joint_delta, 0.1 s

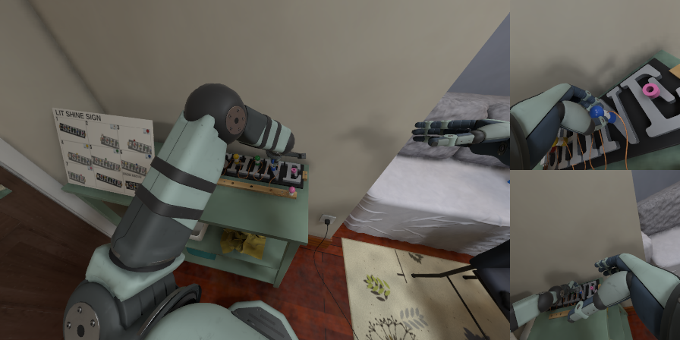R joints 146 61 68 109 35 -24 27, 487 -126 385, -1 95 -31, 96 -8 -26, 81, tips 13 -10 103, 18 89 104, 3 90 105, -11 90 102. L joints 131 -2 16 88 33 -8 23, 622 191 64, 2 1 -100, -88 -48 -2, 11, tips 13 -28 104, 19 -52 105, 4 -51 104, -8 -36 47. Torso joints 683. Base. Camera 126 34 558, 62 31 -72, 44 -90 0

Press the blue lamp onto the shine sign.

R499499500498499500500500 L490500498498498505501489t502482493i499510497m500509496r500500500 B500500500
